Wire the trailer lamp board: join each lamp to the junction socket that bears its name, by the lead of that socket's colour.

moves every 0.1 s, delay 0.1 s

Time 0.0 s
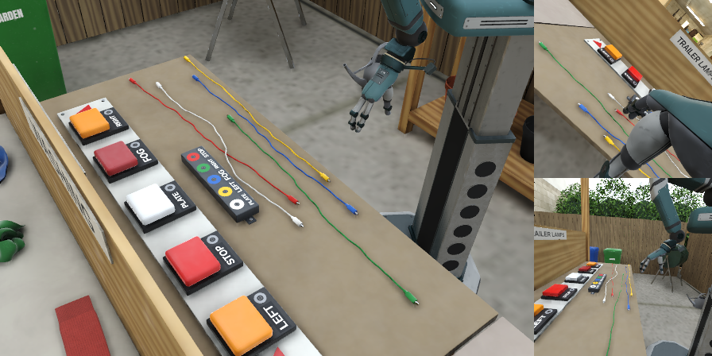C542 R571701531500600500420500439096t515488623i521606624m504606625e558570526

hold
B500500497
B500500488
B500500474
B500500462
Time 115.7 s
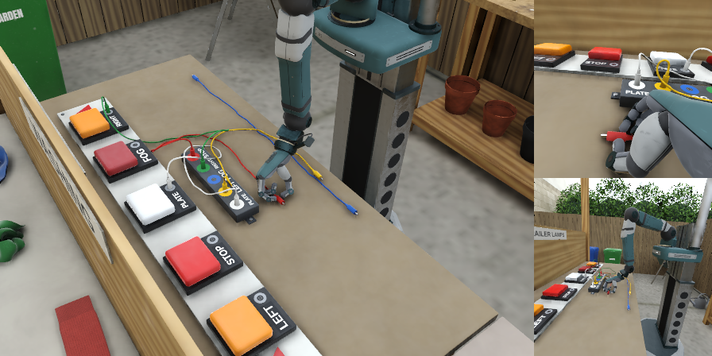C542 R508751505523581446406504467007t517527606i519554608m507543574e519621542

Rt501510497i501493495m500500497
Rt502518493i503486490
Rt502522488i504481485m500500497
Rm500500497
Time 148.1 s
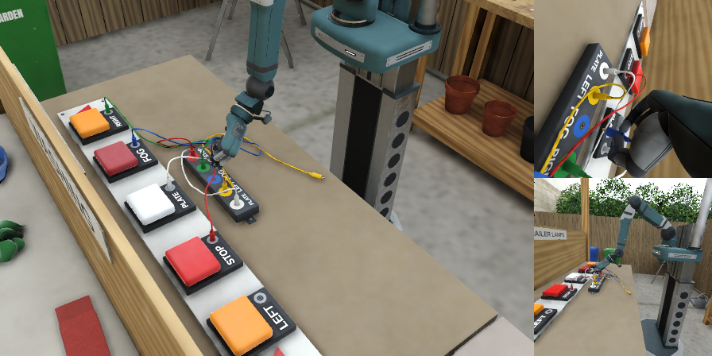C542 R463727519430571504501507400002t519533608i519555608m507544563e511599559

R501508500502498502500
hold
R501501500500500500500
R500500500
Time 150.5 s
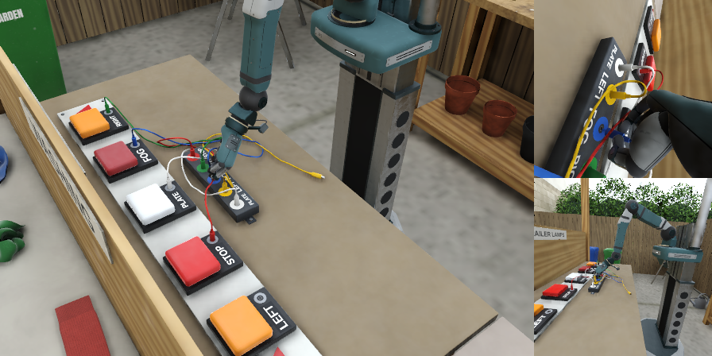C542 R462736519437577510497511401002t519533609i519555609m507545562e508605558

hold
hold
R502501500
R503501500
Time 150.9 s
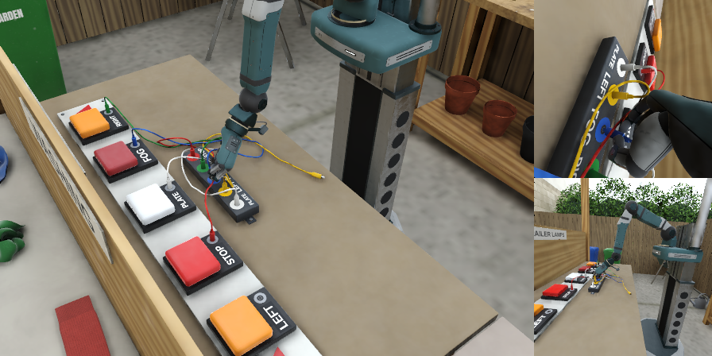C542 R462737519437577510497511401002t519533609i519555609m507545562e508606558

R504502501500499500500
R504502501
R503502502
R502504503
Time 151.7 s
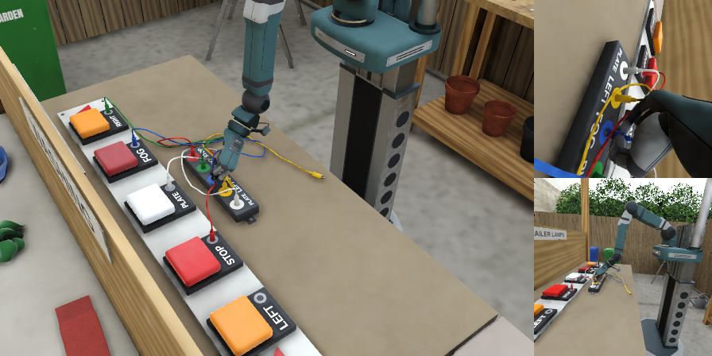C542 R463738519437577509498510401002t518534608i518555610m507545562e508607557

R501509503
R501509503
R501508503501500499500
hold
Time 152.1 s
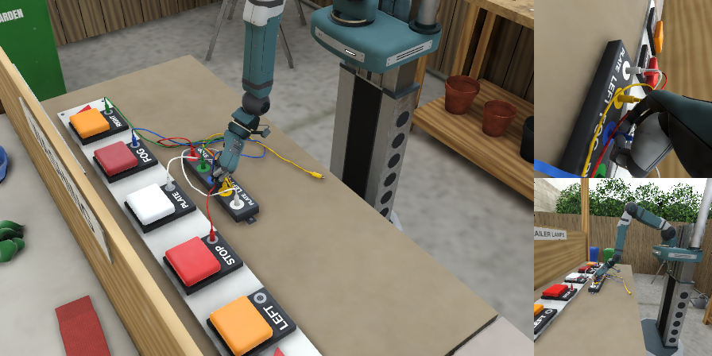C542 R463740519437577509498509400002t517534608i518556610m507545562e507608556

hold
R500502501
R500498500
R500497501
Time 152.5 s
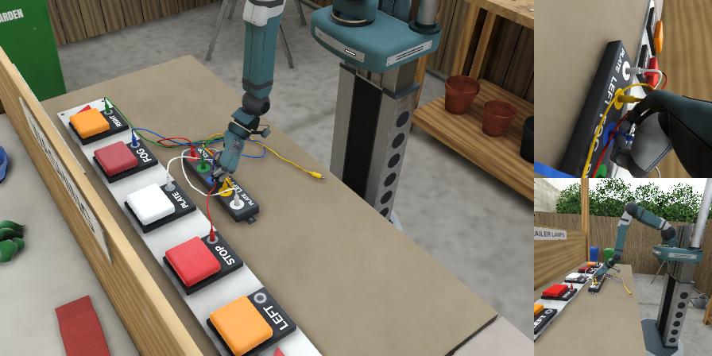C542 R463740519437577509498510401002t516534608i518556610m507545562e507608556

hold
R499500501i506476480
R499503502
hold
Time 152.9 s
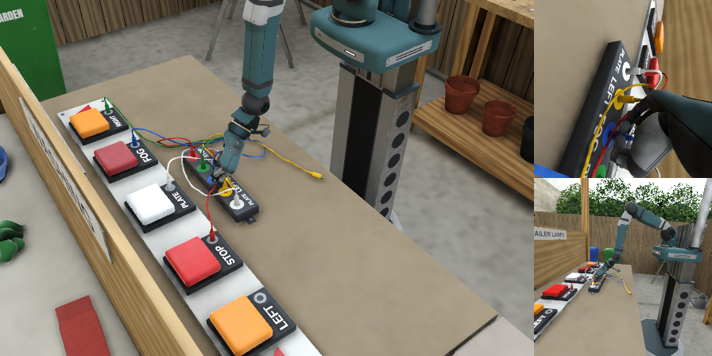C542 R464740519437577509498510401002t516534608i518555611m507545562e508608556

hold
R500500499500500500500
hold
hold
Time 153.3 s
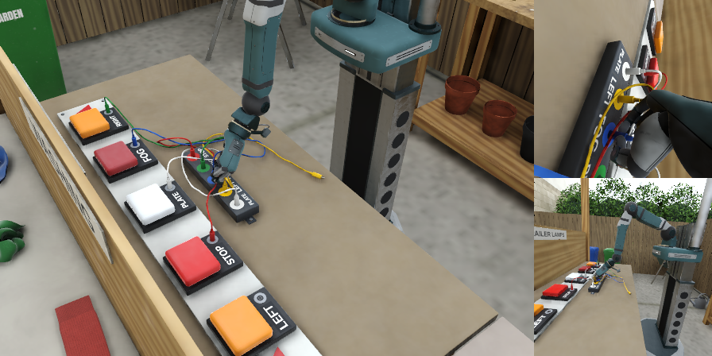C542 R464740519437577509498510401002t516534608i518555611m507545562e508608556

hold
R499502501
R499503502501500500500t504521487i505481484m500499502
Rt502508494i501495492m500499506
Rt501496498i499509496m500499510
Rt501493500i499512497m500499507
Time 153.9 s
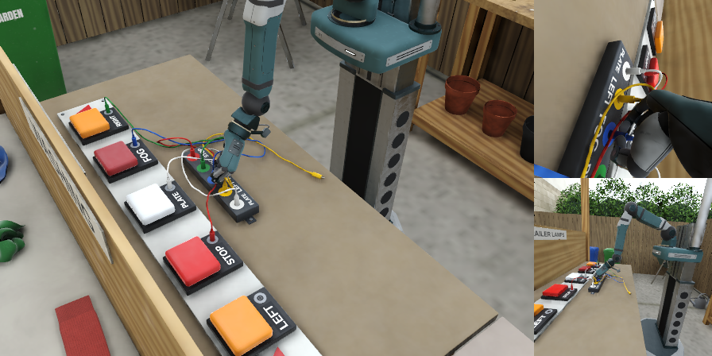C542 R463740519437577509498510401001t516534607i518556609m507544566e507608556

R500500501t501491501i498512499m500500503
R504493501501499501500t501495500i499510500m500500502
R510485500501498501500t500499499i499507500m500500503
R517475499500497500500
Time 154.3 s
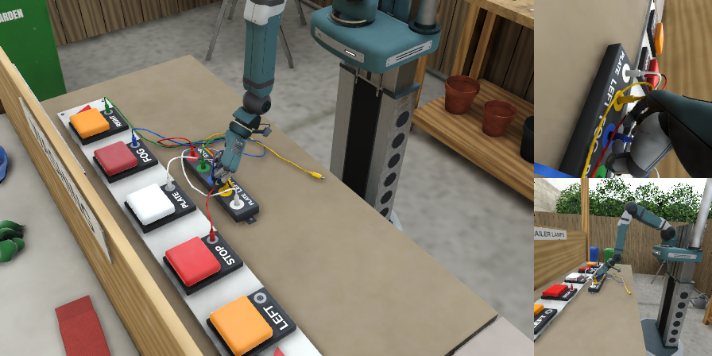C542 R465739519437577509499511401015t517526607i517569607m507544572e508607556

R524466497500496500500t500501500i500502501
R532459496500495500500i500500501
R536455495499495498500i500497501
R537458497496501493500i500496500
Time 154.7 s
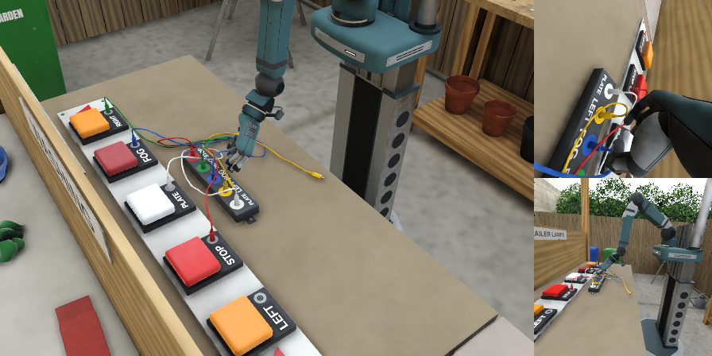C542 R476724518437578505505510401015t517527606i517571608m507544574e516594559

R536464501494508487500
R533476507493513484500
R531488513492516483500i500499500
R530498516492517482500
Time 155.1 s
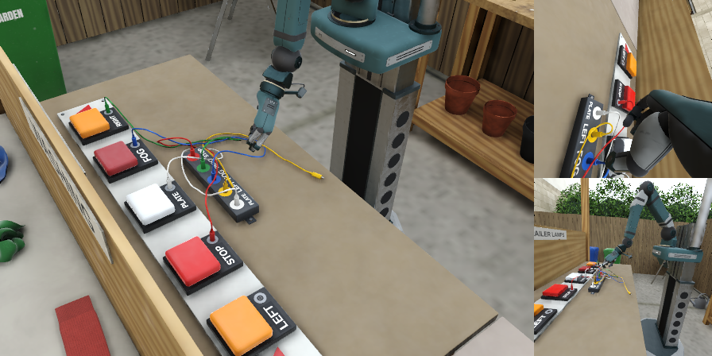C542 R492711520453588504493501400014t518527606i517568608m507544574e528578566

R530503518492518483500
R530508519493518483500
R529512518493518483500
R525519512493518483500
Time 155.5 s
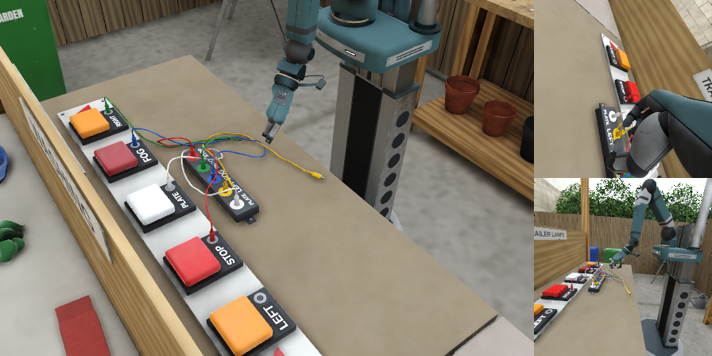C542 R506713528478598503467495406013t517527606i517567608m507544574e532575568

R522525506494518484500
R524535507494517484500
R527542511495516485500
R526541515496512488500
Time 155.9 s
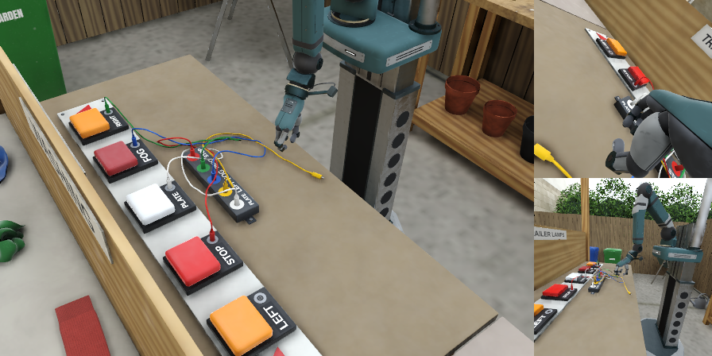C542 R517726532502600496442498418013t517527606i517567608m507544574e529583559

R522536515497508492500
R515530509498505495500
R509525502499504496500
R505517499499503497500
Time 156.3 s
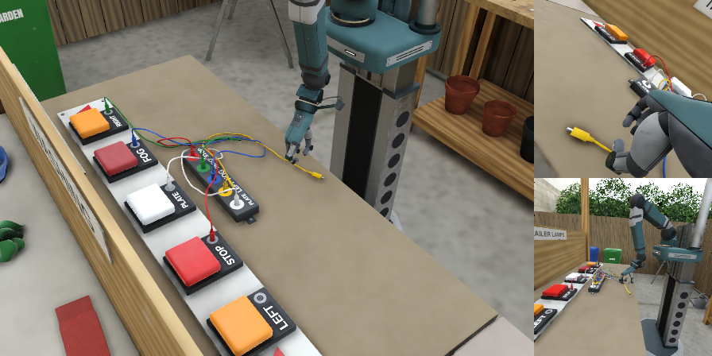C542 R525740536513599491433502426013t517527606i517567608m507544574e525601547

R503511499
R501505500
R500501500500500500500
R500500500
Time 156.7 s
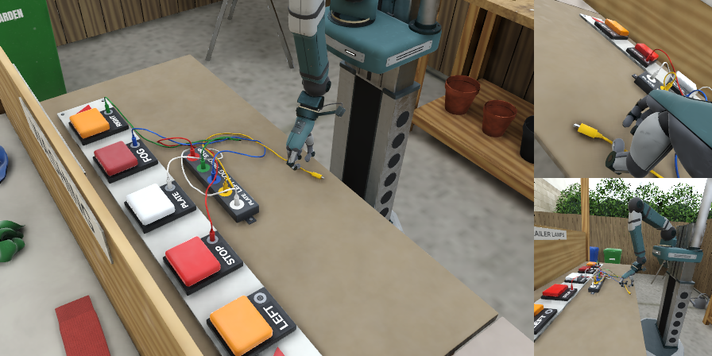C542 R527745536515598490432503427013t517527606i517567608m507544574e524607544

hold
R501500500
R506500497500498500500
R512502494500495500500
R516505492500494500500
R517509491500494500500
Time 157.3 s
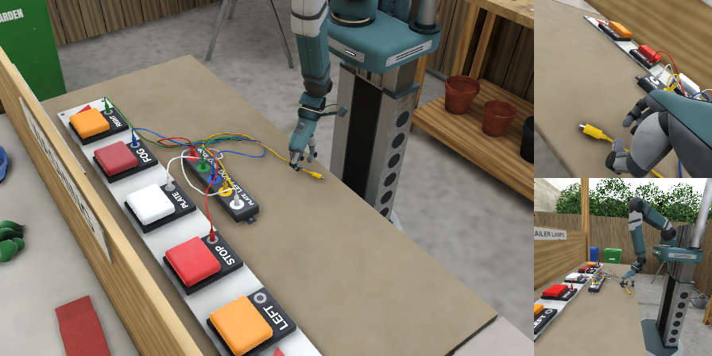C542 R529745535515598491434503425013t517527606i517567608m507544574e526608543

R513511493500495500500
R509512496500497500500
R504510498
R502508499
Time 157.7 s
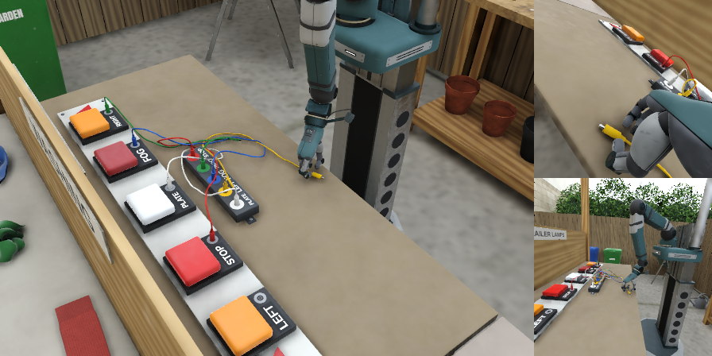C542 R535749532516598492440503420013t517527606i517567608m507544574e531612539

R501504500500500500500
R500501500
hold
hold
Rt500504500i501495500
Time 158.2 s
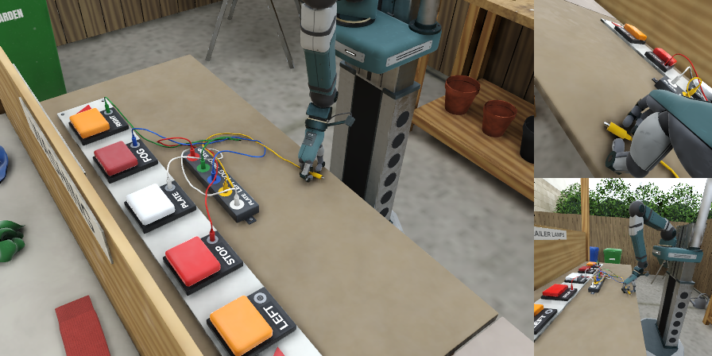C542 R535751532516598492440503420013t517527606i517567608m507544574e531615538

hold
Rt500504500i501495500
Ri500495500
Rt500502500i500495500
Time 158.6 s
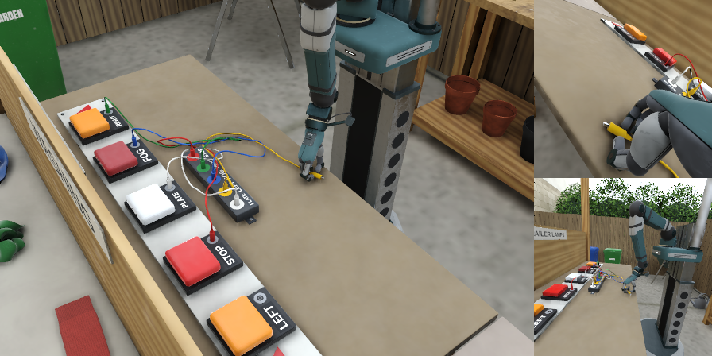C542 R535751532516598492440503420007t518531606i518562608m507544574e531615538

Rt500502500i500495500
Rt500503500i501495500
Rt500503500i501495500
Rt500500499i500499499
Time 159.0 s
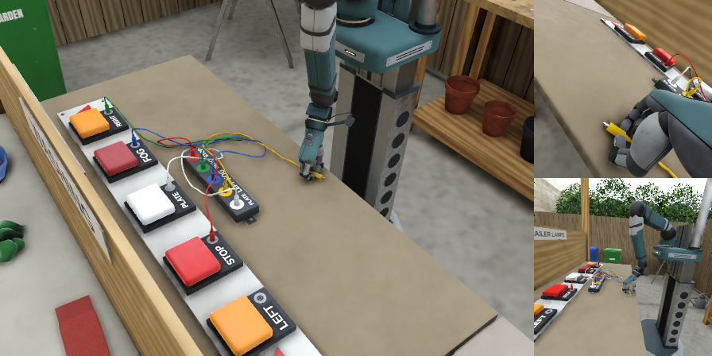C542 R535751532516598492440503420002t517533607i519557608m507544574e531615538

Rt500502498i500497498m500500498
Rt501504497i501496497m500500497
Rt501505497m500500497
Rt500506498i501494497m500500497
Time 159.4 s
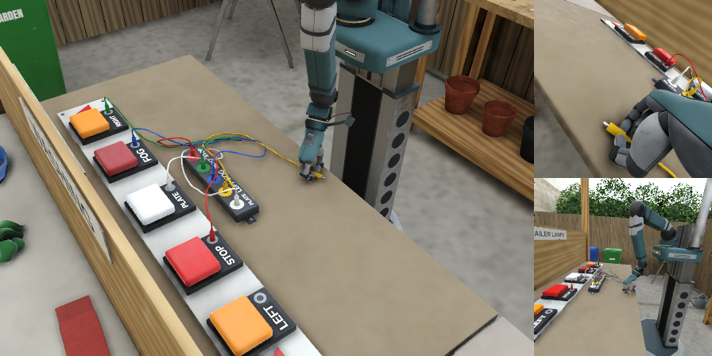C542 R535751532516598492440503420001t518534606i519557608m507544572e531615538

Ri501493497m500500497
Rt500505498m500500497
Rm500500497
hold
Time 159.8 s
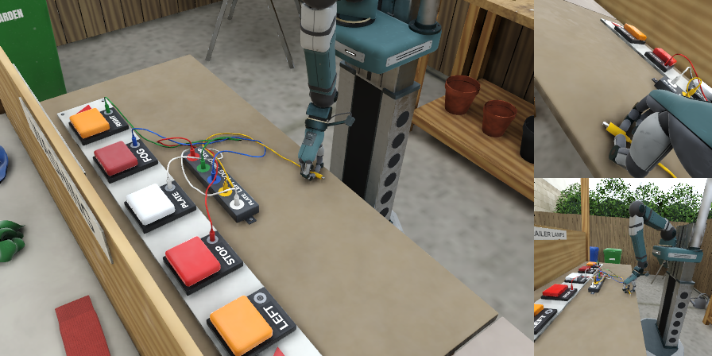C542 R535751532516598492440503420001t518534606i519556609m507544568e531615538

R500500500498503499500m500500497
R500500500495507497500
R500499501492510495500m500500497
R500499501491512494500
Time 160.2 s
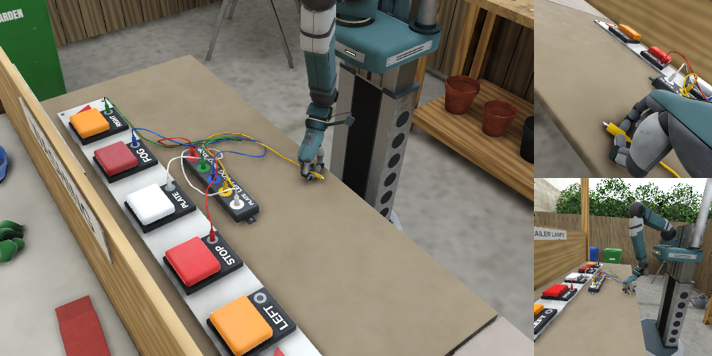C542 R535751531518597486435502424001t518534606i519556609m507544565e530616537

R500500501490513493500
R500500501489513493500m500501499
R500500501489512493500
R500501501489512492500
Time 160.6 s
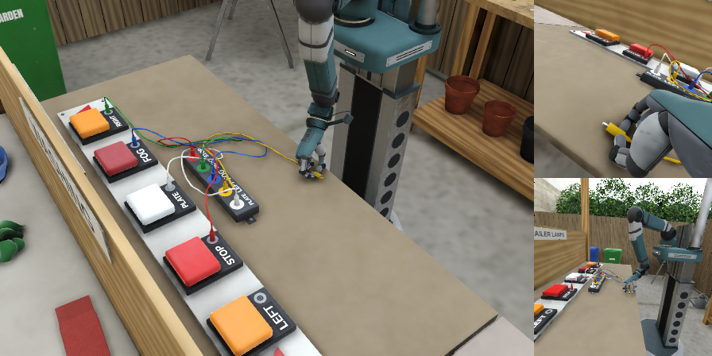C542 R535751531524592468422499438001t518534606i519556609m507544563e529622536

R500501500489512492500
R500501501489511492500
R500502501489511492500
R500502501489510492500
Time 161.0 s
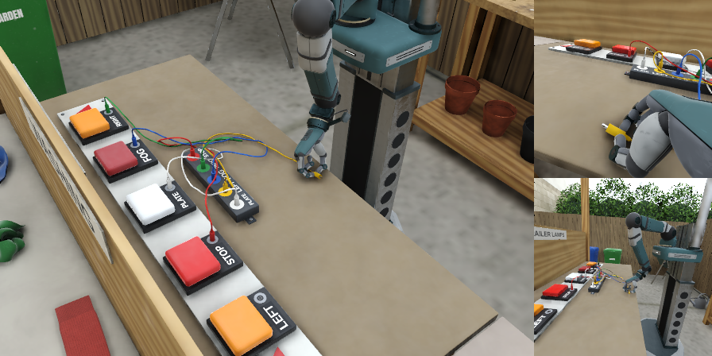C542 R536751531527582449412500452002t518534606i519556609m507545563e528631535

R500502500490508493500
R500501500493506495500
R500501500496503497500
R500501500499501499500
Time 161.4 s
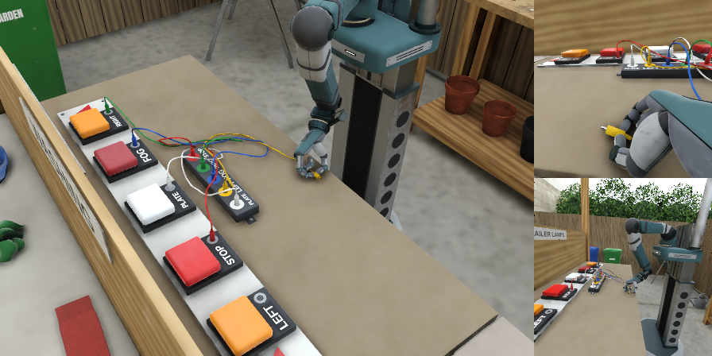C542 R536751530528572437408503462002t518534606i519556609m507545563e528638535

hold
hold
Rt501511495i502488492m500500501
Rt502518490i504482487
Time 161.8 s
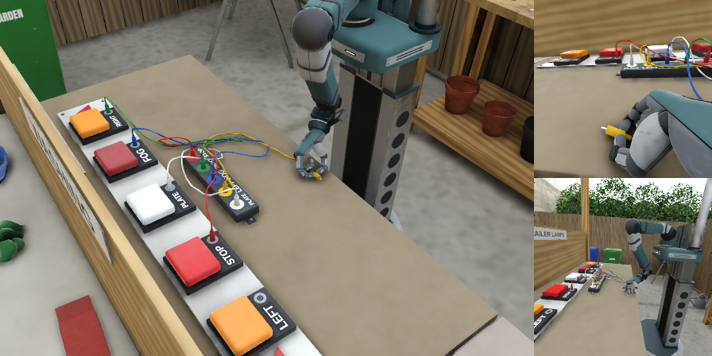C542 R536751530528572437407504462002t518534606i519556609m507545563e528639535

Rt503522487i504479484
Rt503523486i503478483
Rm500500499
hold
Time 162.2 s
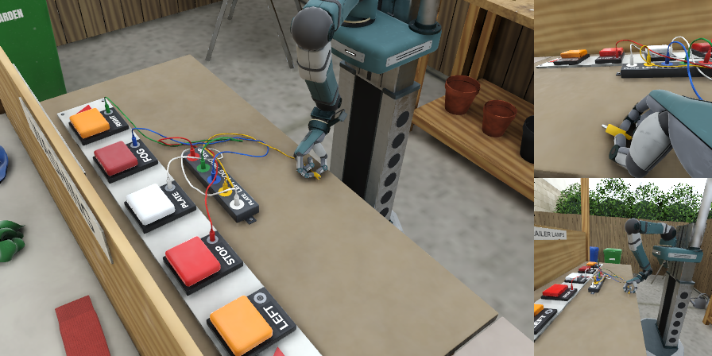C542 R536751530528572437407504462001t518535607i519556608m507545564e528639535

R500499500
R500491499500499501500t502519489i504481486
R501482497500498502500t501515492i503485489m500501498
R503472490501495503500t501511494i502488492
R505465480501492505500
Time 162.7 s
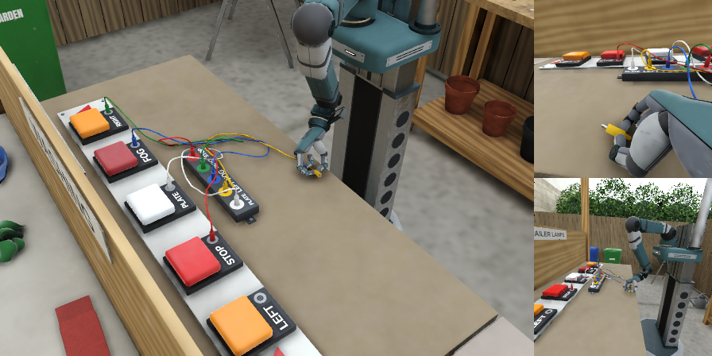C542 R536747530528573437408502461001t518534607i519556609m507545563e528635535

R508465465501489506500t501511495i501488492m500500501
R511468453502486507500t502512494i499487491
R514474445502485508500
R515480441501486508500t503514492i501486490
